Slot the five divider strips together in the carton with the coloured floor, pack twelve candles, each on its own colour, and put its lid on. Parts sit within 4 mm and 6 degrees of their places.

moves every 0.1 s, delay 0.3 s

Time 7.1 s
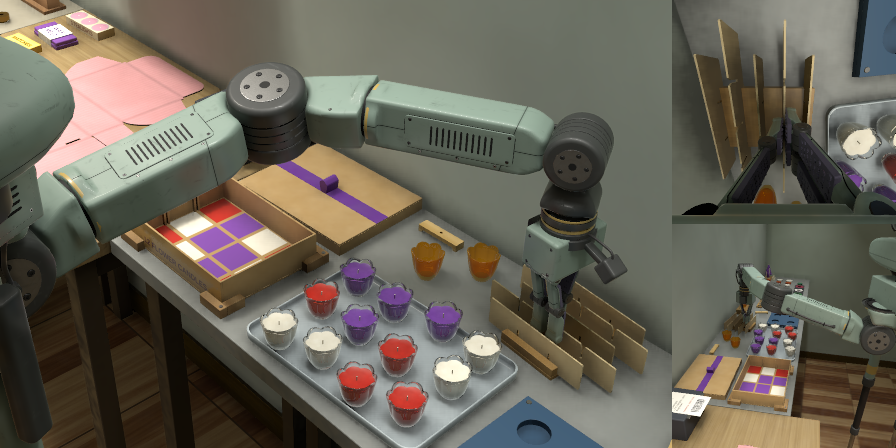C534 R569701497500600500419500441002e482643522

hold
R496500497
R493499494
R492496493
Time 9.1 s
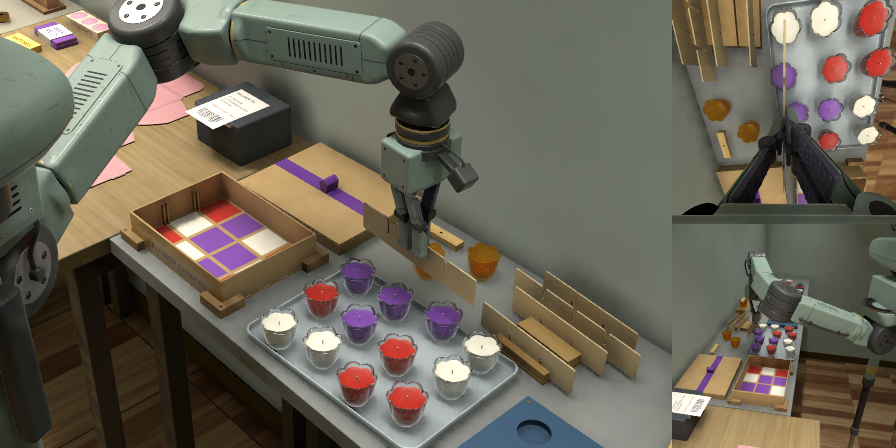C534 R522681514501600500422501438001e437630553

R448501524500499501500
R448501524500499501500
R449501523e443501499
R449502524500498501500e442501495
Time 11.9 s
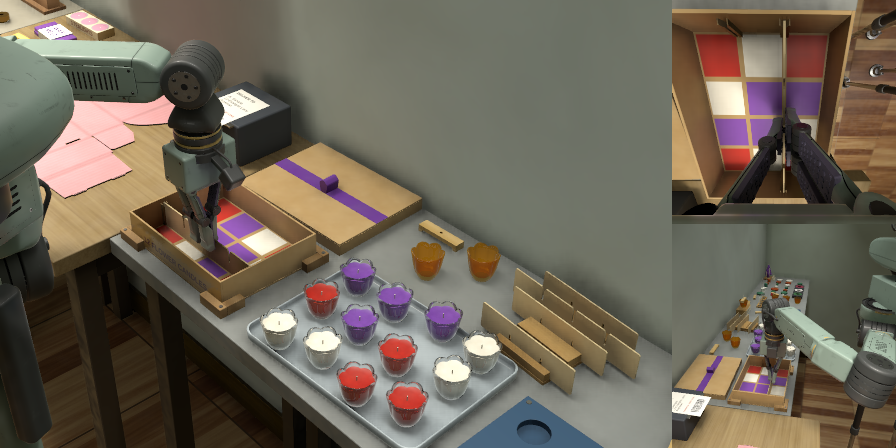C534 R456702544500600500426500433001e367649551

hold
hold
R500494500
R500483500
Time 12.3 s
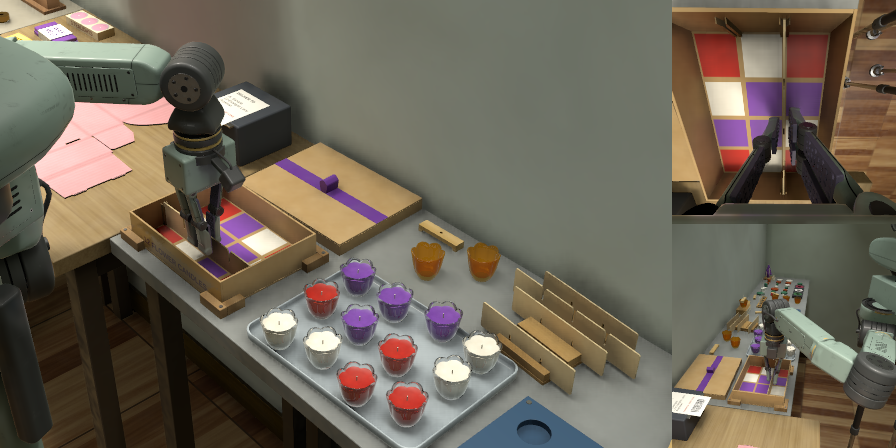C534 R456703544500600500426500433016e367649551

R507473498
R519467494
R532472489500501500500
R543480485
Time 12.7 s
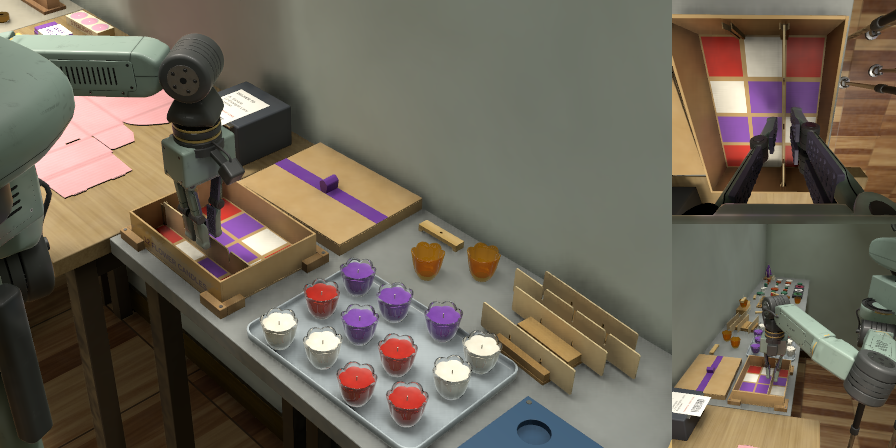C534 R457697543500600500426500433016e368646551

R549488482499501500500
R551493482499502500500
R552496482
R552498482
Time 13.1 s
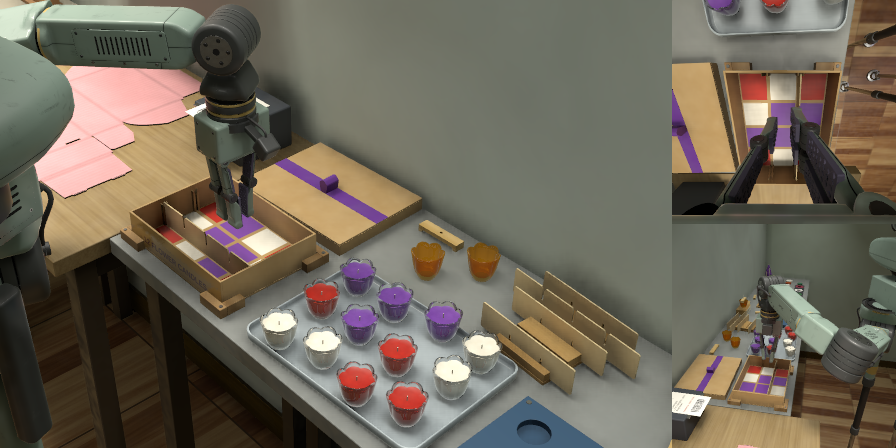C534 R474688538500600500425500434016e386638557

R551499482501501499500
R551499482
R552499482500502499500
R551500483
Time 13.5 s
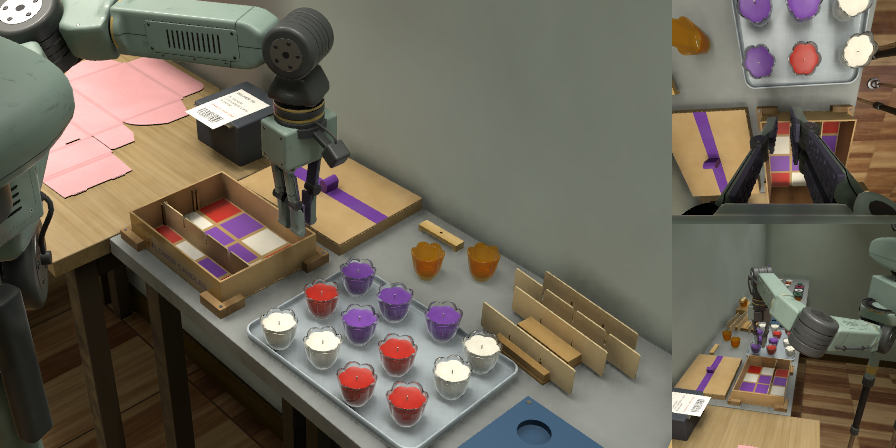C534 R495686530499600500424499435016e410634558

R552501482
R551501483500501499500
R552500482501502499500
R552501483
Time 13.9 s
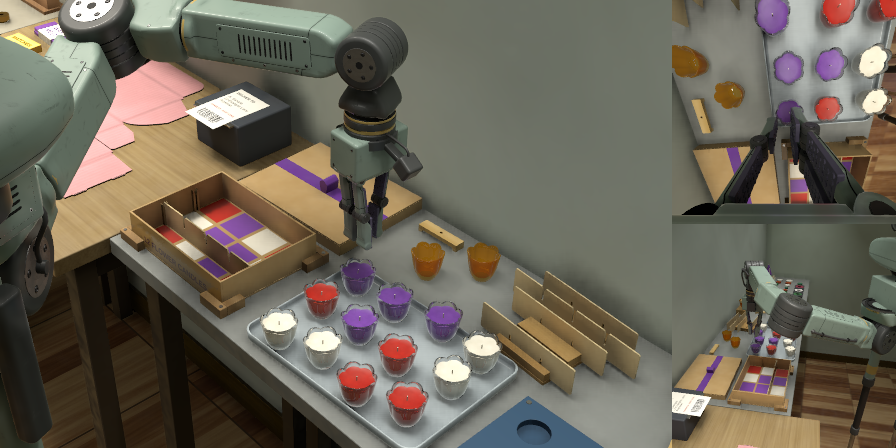C534 R520686522499600499423499437016e433633555

R553501482500501499500
R551502483500501499500
R552502483500502499500
R551503483
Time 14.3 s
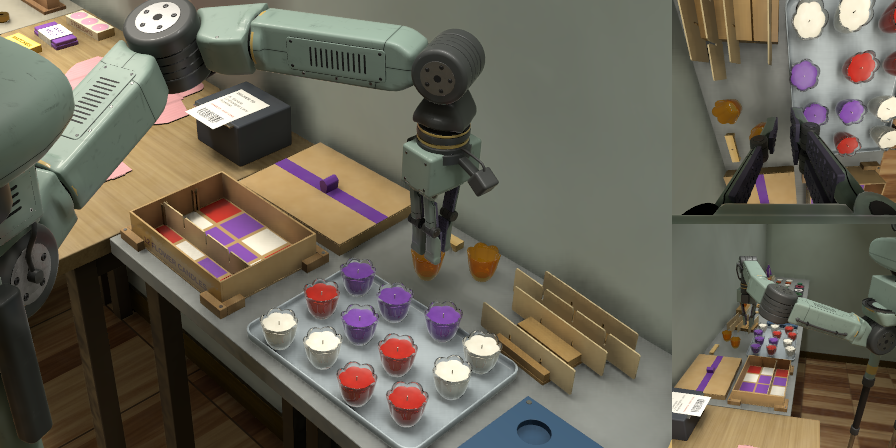C534 R541686515499600499421499438016e454634546

R551505483501501499500
R552507483501501499500
R547510485
R539513488500501499500
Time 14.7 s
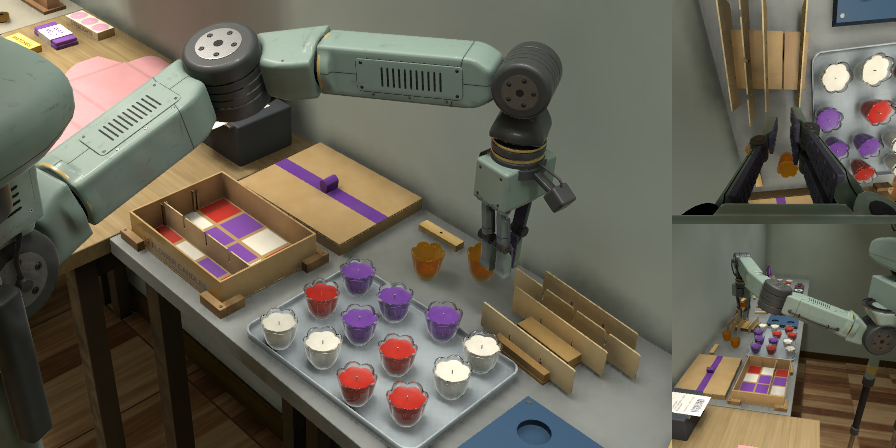C534 R560687508499600500420499440016e474637531

R527515492
R514514497501501499500
R505509501
hold
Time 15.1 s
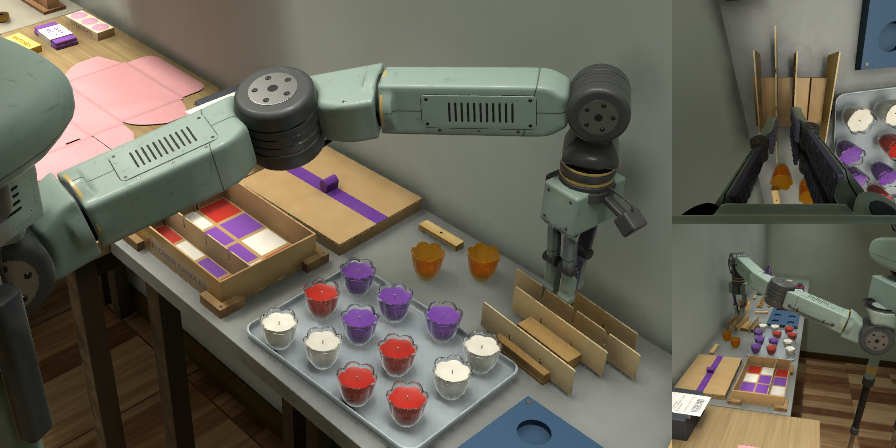C534 R577692502499600499420499441016e488642512

R500501501
hold
R500500500
R500505500
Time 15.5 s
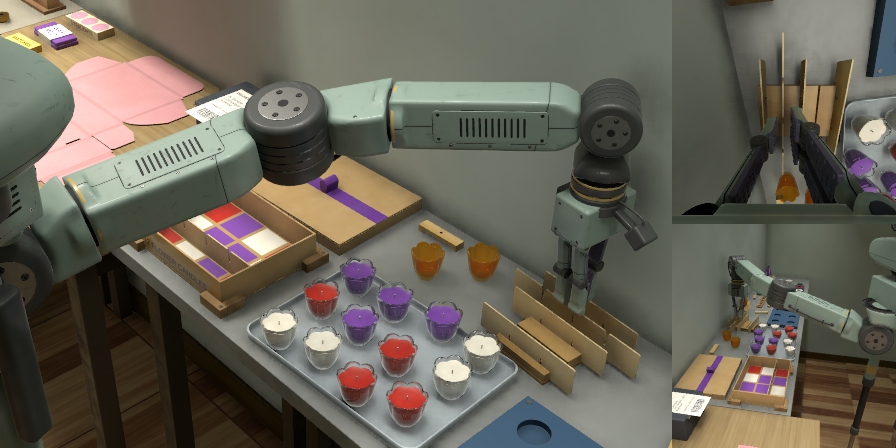C534 R577694503500600500419500441016e488643512

R500513501
R500518501
R500518501
R500513500
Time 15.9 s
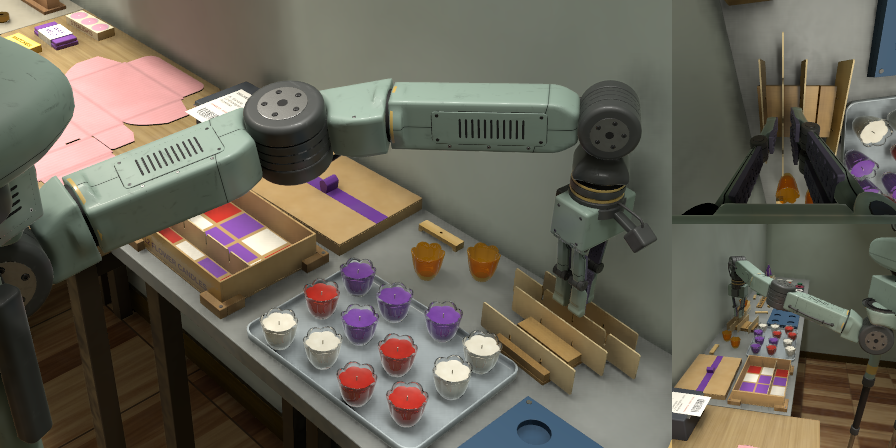C534 R577697503500600500419500441016e488644512

hold
R500501500
hold
hold
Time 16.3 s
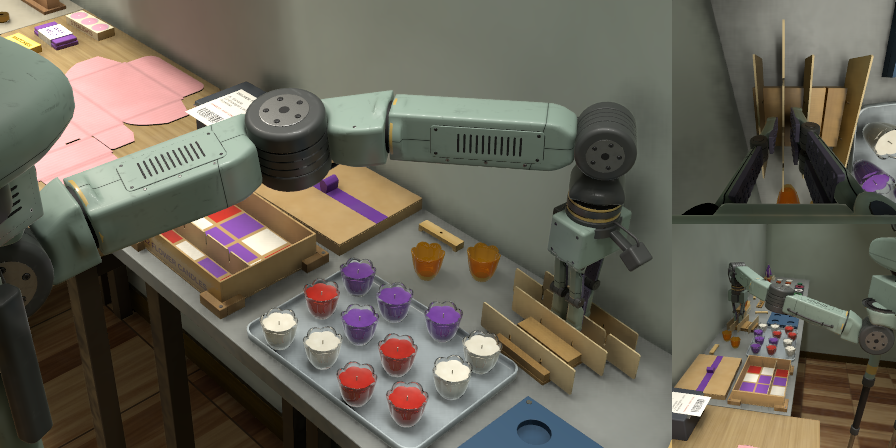C534 R577702503500600500419500441016e488647514

R500500500500500500484
hold
hold
hold
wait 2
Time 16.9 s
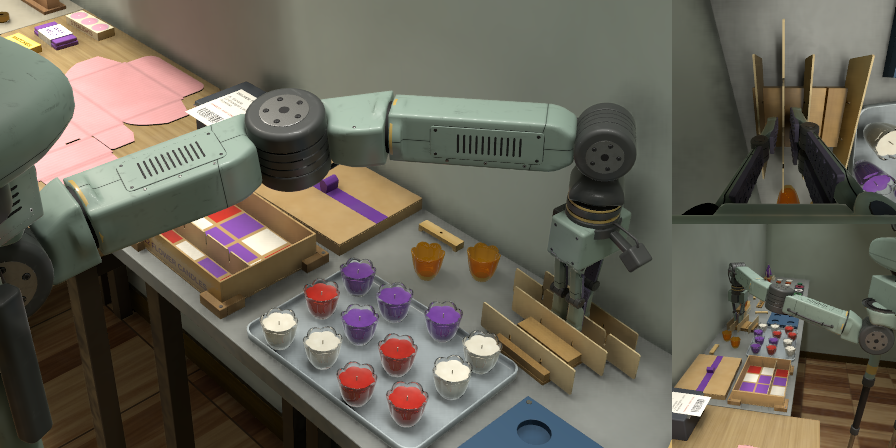C534 R577701503500600500419500441009e488647514

hold
hold
R500494500
R500483500
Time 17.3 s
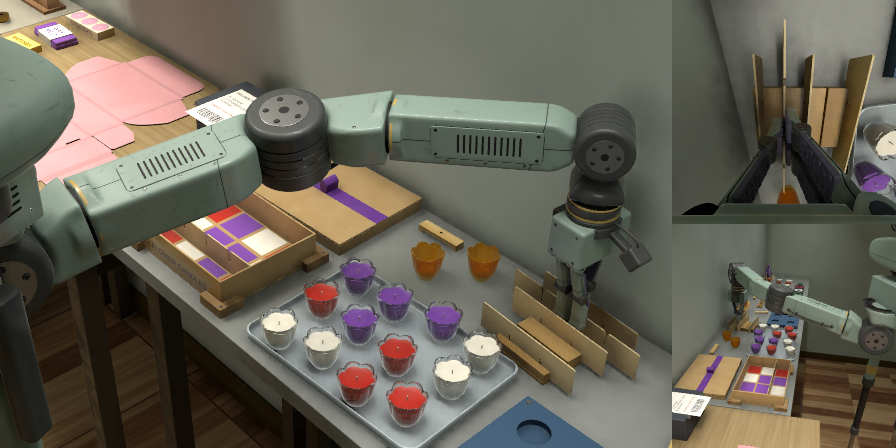C534 R577701503500600500419500441001e488647514

R497469501
R491459504
R478461511500499500500
R462474518
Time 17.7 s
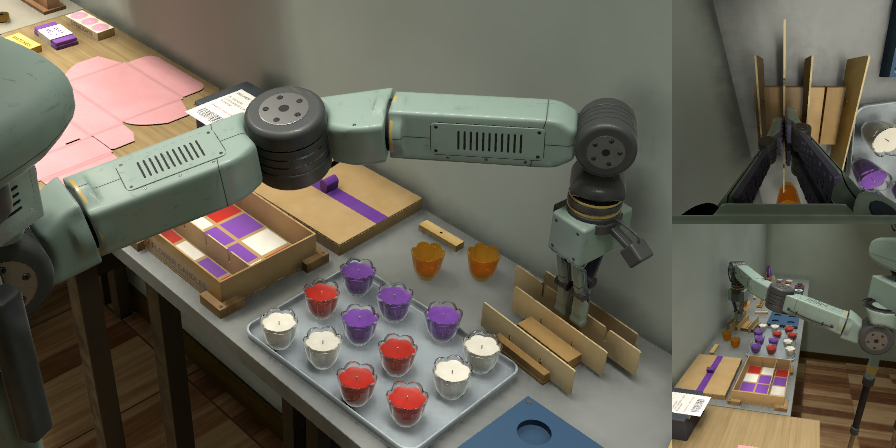C534 R577697503500600500419500441001e488644513

R451486523499498500500
R446492525
R446495525499499501500
R446497524499499502500
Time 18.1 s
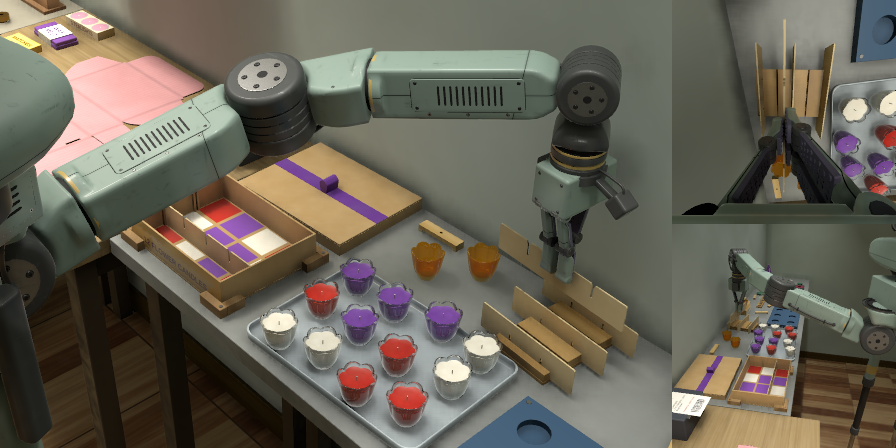C534 R566683508501600501420501440001e475635528

R445499525499498502500
R446500525
R446500525500499501500
R446500525500498501500
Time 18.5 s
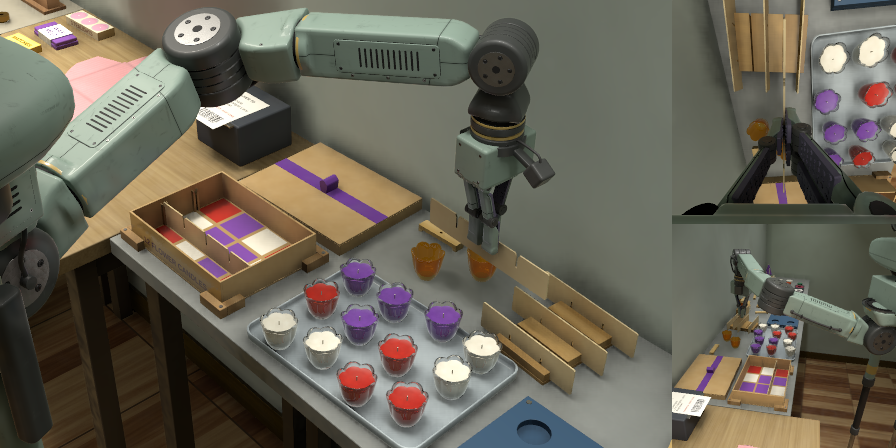C534 R541681519501600500421501438001e455632545

R445500525
R445501525
R445501525499499501500
R447501525499498501500
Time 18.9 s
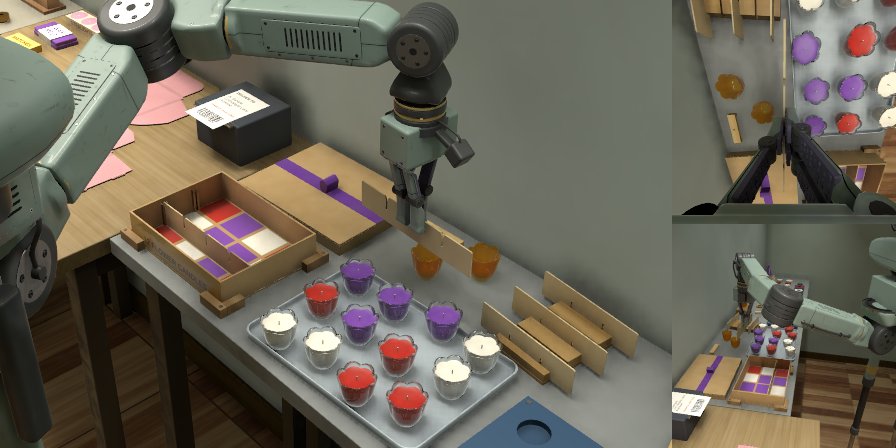C534 R522681528501600500423501437001e432631554

R447501525
R445503525500498500500
R445504525
R447505525500499501500
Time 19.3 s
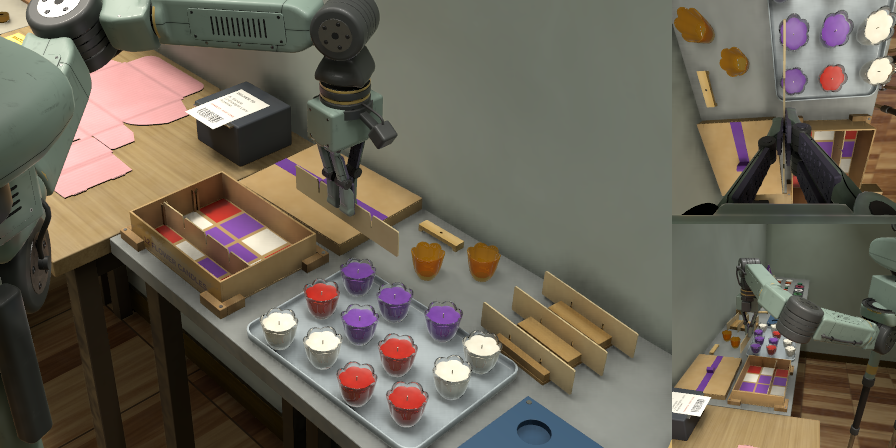C534 R499681538501600500424500435001e409632558

R451507523499499501500
R457511519
R469514514500499501500
R485513507
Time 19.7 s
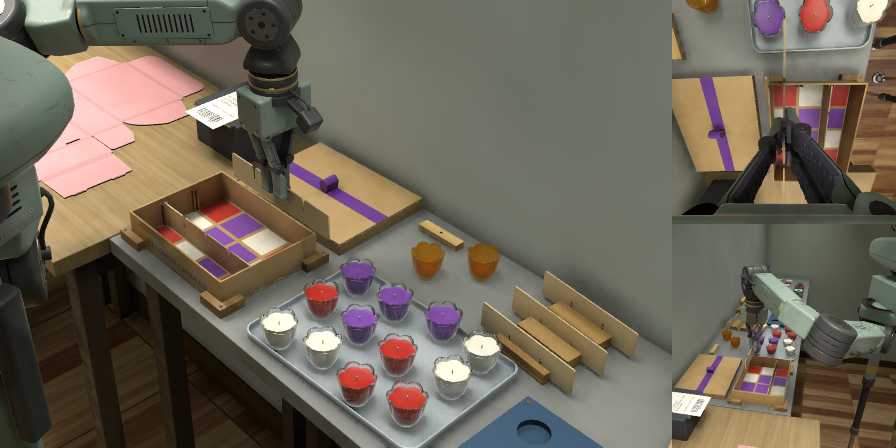C534 R477683548501600500425501434001e385637556

R497510502
R500505500
hold
hold
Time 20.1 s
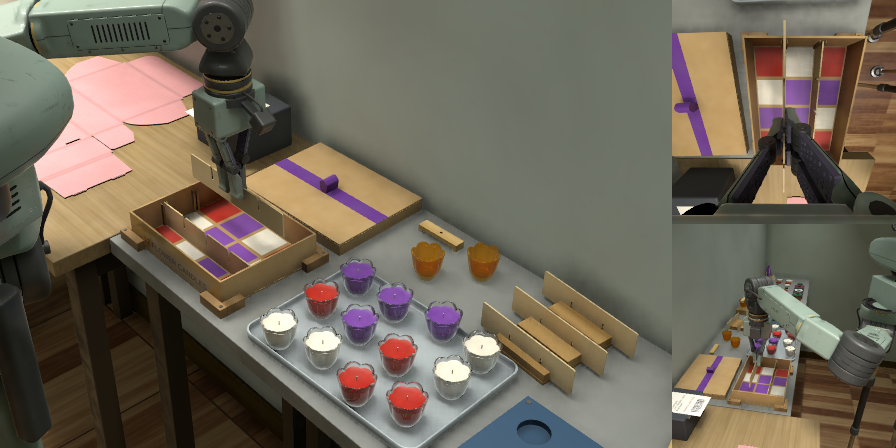C534 R466689553500600500426500433001e377640554

hold
R501507500
R501514501
R500518501
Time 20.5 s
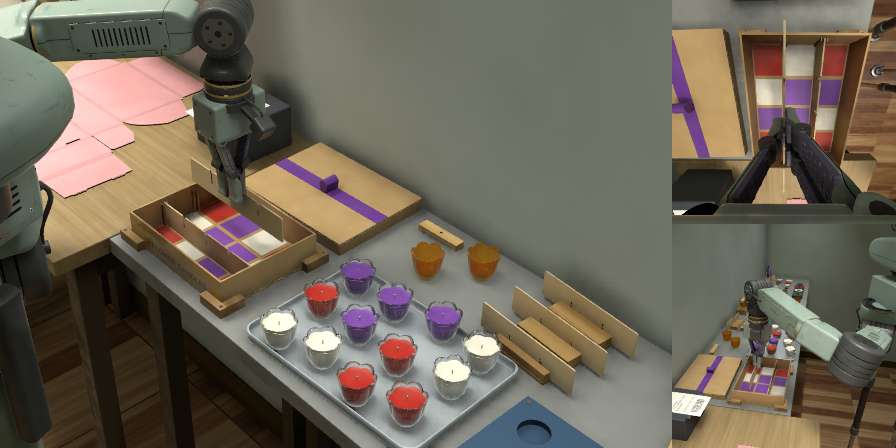C534 R466689553500600500426500433001e377640554

R500518500
R500518500
R500518500
R500516500
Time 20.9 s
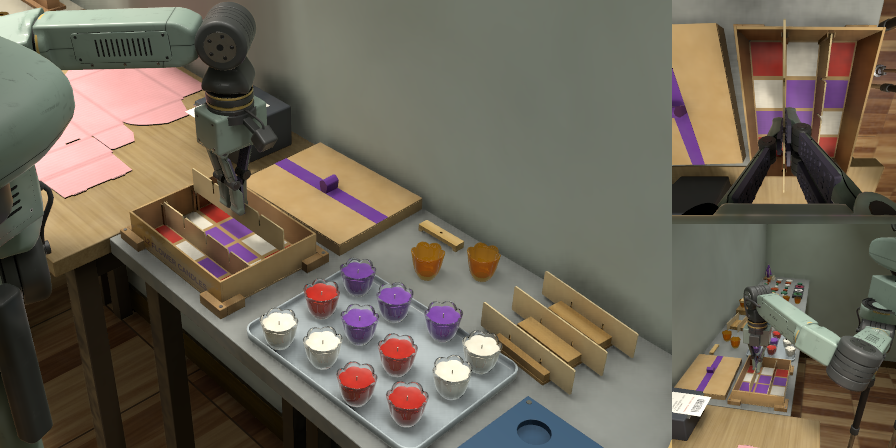C534 R466696553500600500426500433001e376643555

R500514499
R500509499
hold
hold
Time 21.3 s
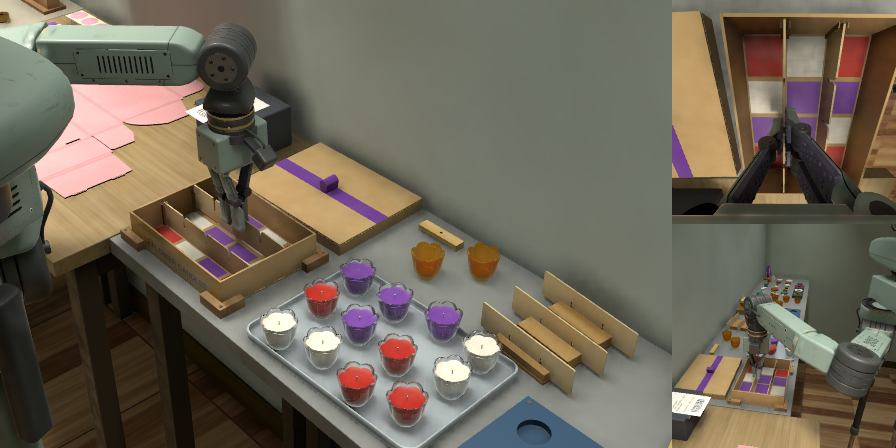C534 R466702553500600500426500433001e376647555

R500502500500500500510
hold
hold
hold
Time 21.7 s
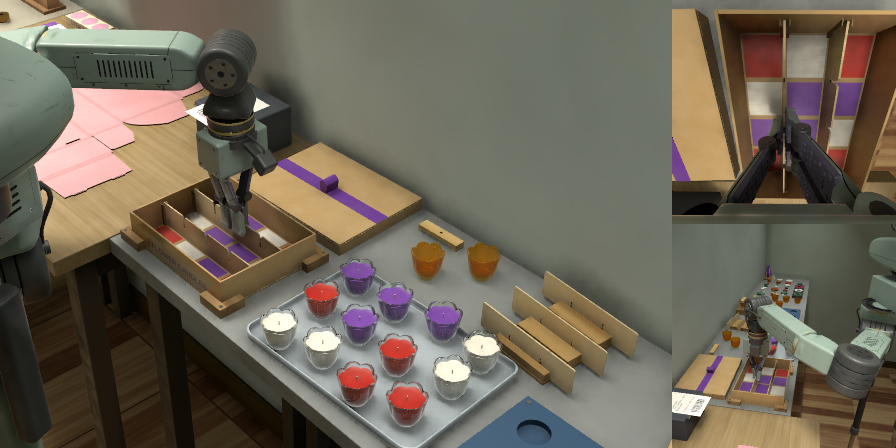C534 R466703553500600500426500433008e376647555

R500493500
R500481501
R507471496
R519466487
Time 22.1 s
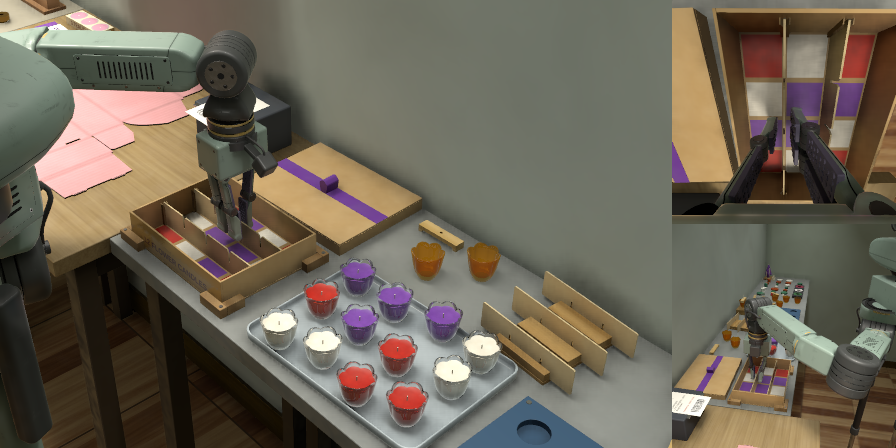C534 R466701553500600500426500433016e376647555

R532471478500501500500
R541480473500502500500
R547489469
R549493467500501500500
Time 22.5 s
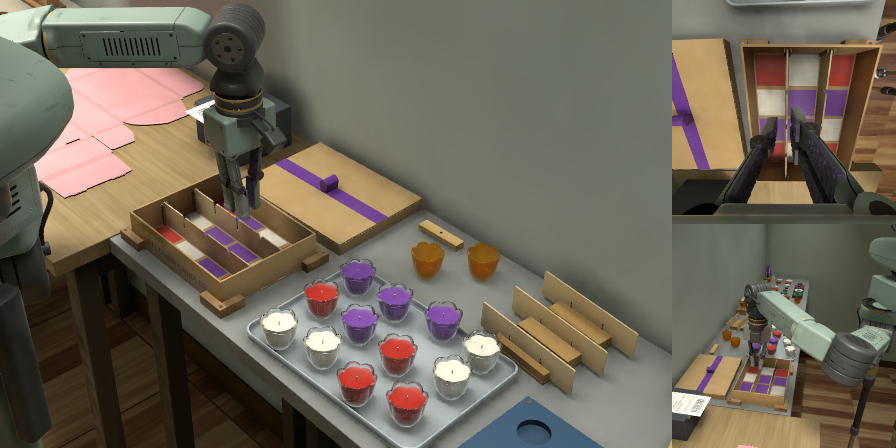C534 R473690548500600500425500433016e384639556

R548497468500501500500
R548498467499502499500
R549499467
R549500467500501499500
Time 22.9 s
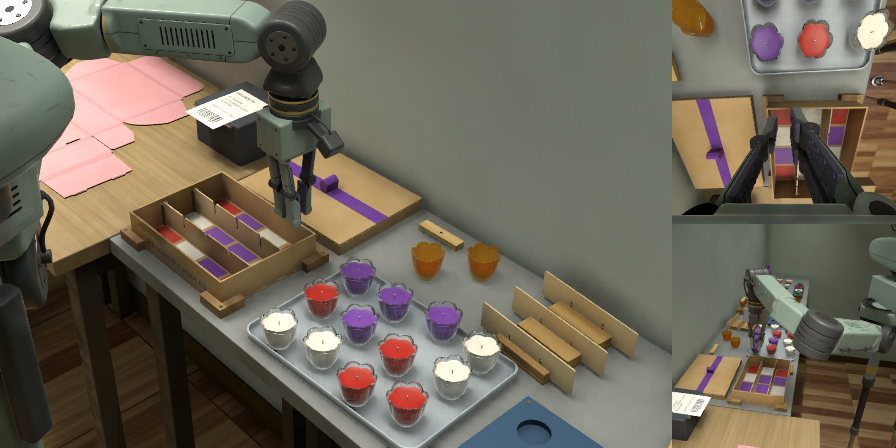C534 R493686535500600500424500435016e407634559

R549500467500502500500
R548500468
R549500467500501499500
R548501468501501499500
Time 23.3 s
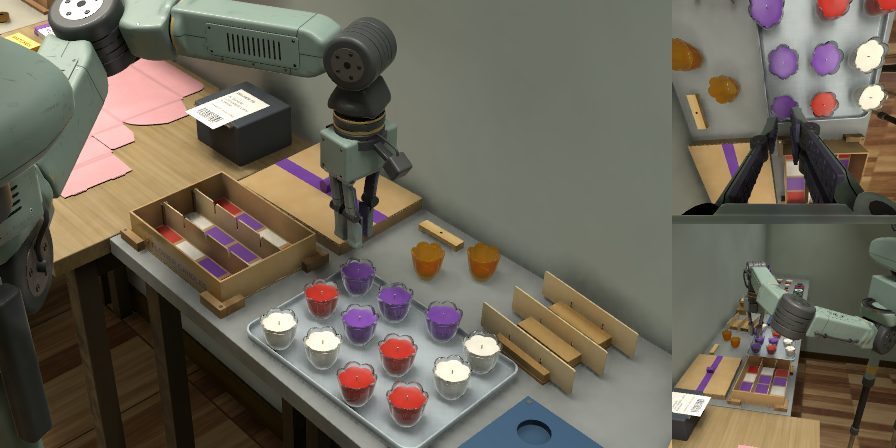C534 R513686522499600500423499437016e430632555

R547502468500502499500
R548502469
R548504469500501499500
R548506468501501499500
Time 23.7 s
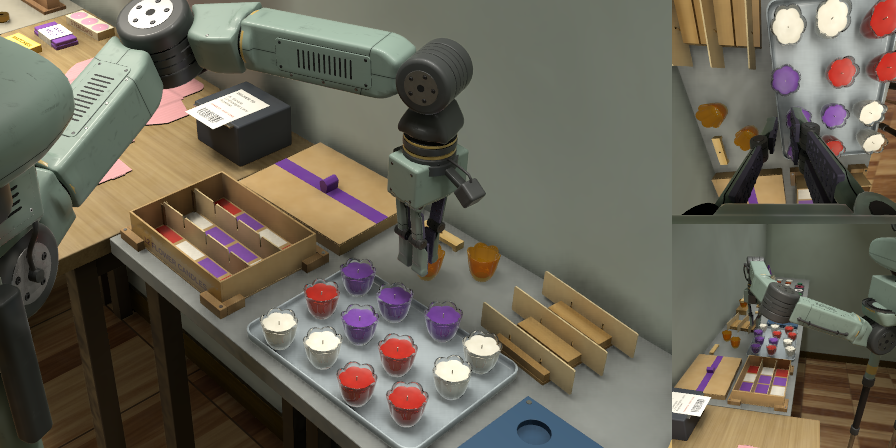C534 R534686508499600500421499438016e452632546

R545509470501502499500
R539513475
R527515483500501499500
R514514492
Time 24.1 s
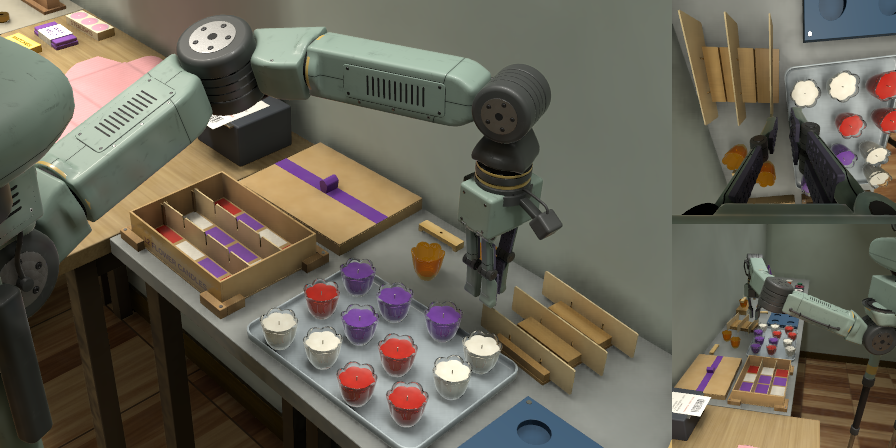C534 R555689494499600500420499440016e472635532

R504510500
hold
hold
R500500500
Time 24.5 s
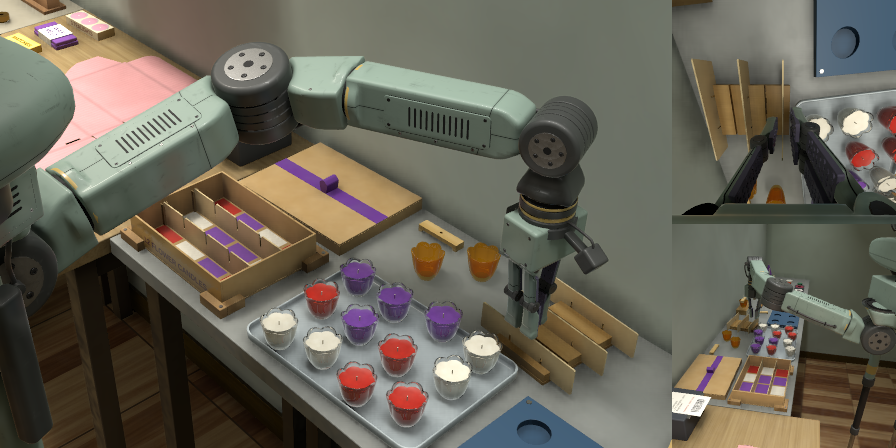C534 R561693490500600500420500441016e478638526

hold
R500505500
R500513500
R500518500
R500518500
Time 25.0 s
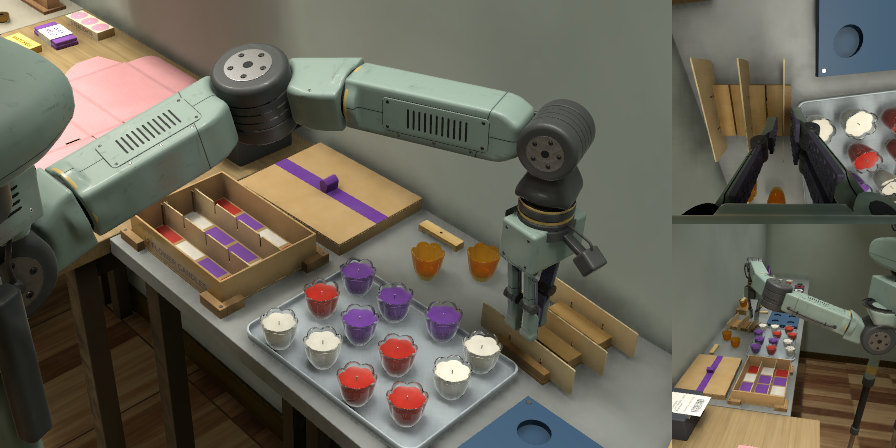C534 R561695491500600500420500440016e478639526

R500513500
hold
hold
hold
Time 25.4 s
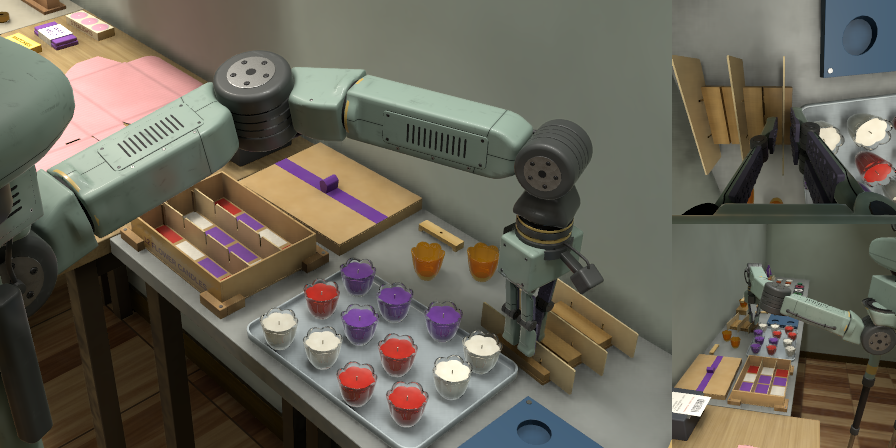C534 R561701491500600500420500441016e478642527

R500500500500500500484
hold
hold
hold
hold
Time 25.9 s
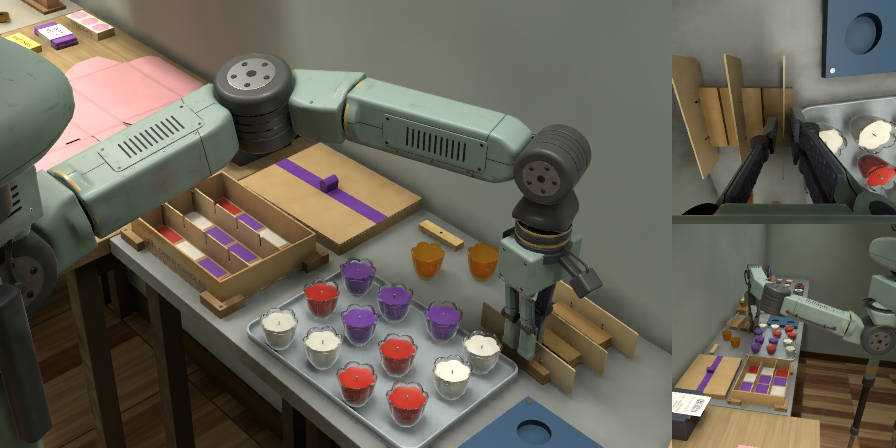C534 R561701491500600500420500440010e478642527

hold
hold
hold
R500494500
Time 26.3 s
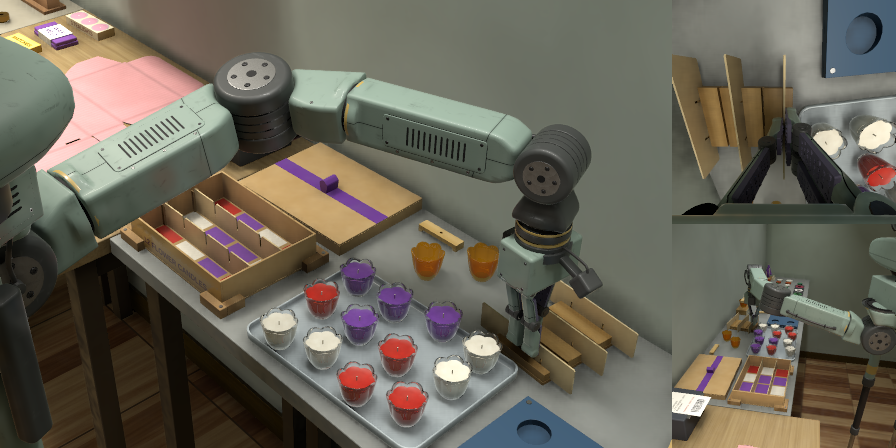C534 R561701491500600500420500440001e478642527

R499483500
R497470502500498500500
R492459505500495500500
R481461513500489500500
